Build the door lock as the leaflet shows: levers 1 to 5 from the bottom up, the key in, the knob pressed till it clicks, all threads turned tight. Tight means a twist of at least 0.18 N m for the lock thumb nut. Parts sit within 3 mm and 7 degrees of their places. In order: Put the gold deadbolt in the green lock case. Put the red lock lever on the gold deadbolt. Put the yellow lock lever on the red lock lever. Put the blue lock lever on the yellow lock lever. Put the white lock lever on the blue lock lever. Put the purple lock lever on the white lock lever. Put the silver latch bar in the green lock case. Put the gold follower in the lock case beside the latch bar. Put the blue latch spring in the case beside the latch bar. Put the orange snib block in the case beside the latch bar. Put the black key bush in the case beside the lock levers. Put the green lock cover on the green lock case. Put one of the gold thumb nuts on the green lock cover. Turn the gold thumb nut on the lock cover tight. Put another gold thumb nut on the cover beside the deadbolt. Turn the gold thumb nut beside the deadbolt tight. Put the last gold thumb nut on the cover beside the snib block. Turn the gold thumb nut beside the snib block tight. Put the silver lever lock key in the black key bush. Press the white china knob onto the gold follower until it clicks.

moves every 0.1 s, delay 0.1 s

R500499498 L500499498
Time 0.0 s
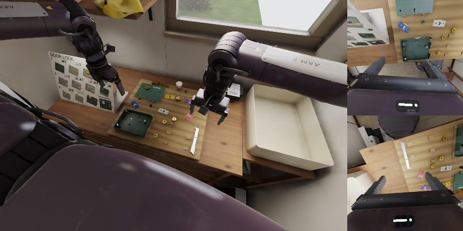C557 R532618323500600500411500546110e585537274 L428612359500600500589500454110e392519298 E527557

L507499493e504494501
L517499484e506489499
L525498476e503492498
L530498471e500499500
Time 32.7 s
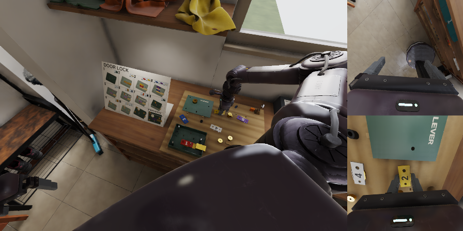C556 R574671371500600500522500598031e596554316 L395612255500600500587500549110e383514187 E470556

R498489497500507500500
R496481494500515500500
R488476488500525500500
R482475481500532500500
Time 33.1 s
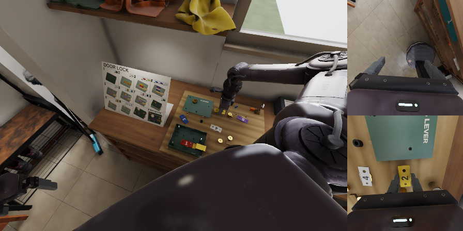C556 R571664368500600500544500590031e600553313 L395612254500600500587500549110e383514186 E470556

R478480478500535500500
R477487477500537500500
R477492478500537500500
R479494478500537500500
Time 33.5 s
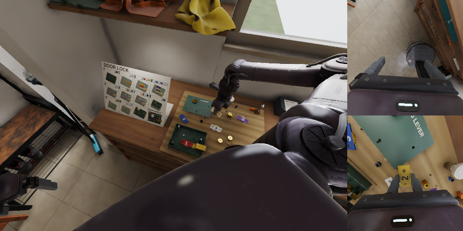C556 R561657359500600500584499554031e603553309 L395612255500600500587500549110e383514187 E470556

R479495478500537501500
R479496479500537501500
R480498478499537500500
R480498479499537500500
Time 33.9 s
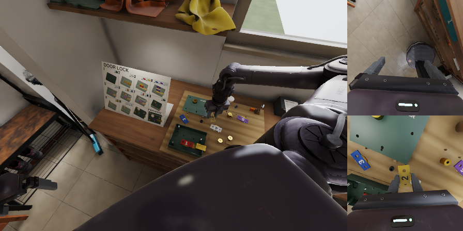C556 R552656350500600500600500500031e603553309 L395612255500600500587500549110e383514187 E470556

R480499480500537500500
R480499480500537500500
R480499480500537500500
R480499480500537500500
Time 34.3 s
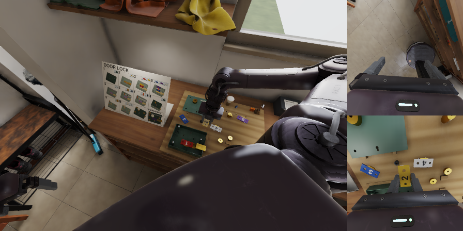C556 R543656342500600500584500446031e601554311 L395612255500600500587500549110e383514187 E470556

R480499479500537500500
R480499479500537500500e490499512
R479500478500537500500
R478499478500537500500
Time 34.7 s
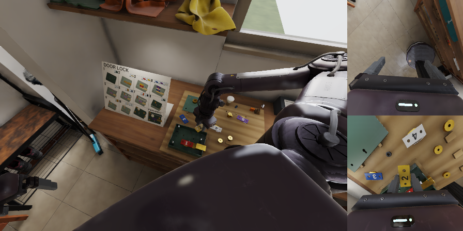C556 R533656333500600500542500409031e597554316 L395612255500600500587500549110e383514187 E470556

R477499475500537501500
R476499475500537501500
R474501473499536500500
R474504474499534500500
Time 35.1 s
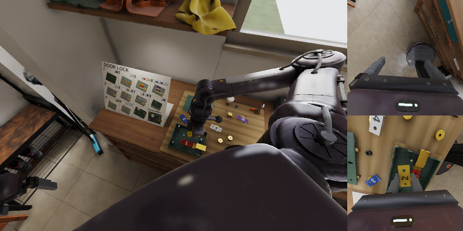C556 R522656322500600500488500401031e589557322 L395612255500600500587500549110e383514187 E470556

R482510481500524500500
R492514491500512500500e485506508
R498509497500505500500
R501502500
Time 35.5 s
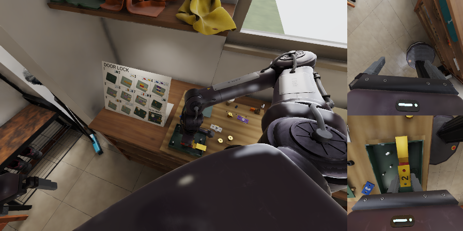C556 R517661317500600500465500406031e583560326 L395612255500600500587500549110e384514186 E470556

R501500499
hold
hold
hold
R501499500
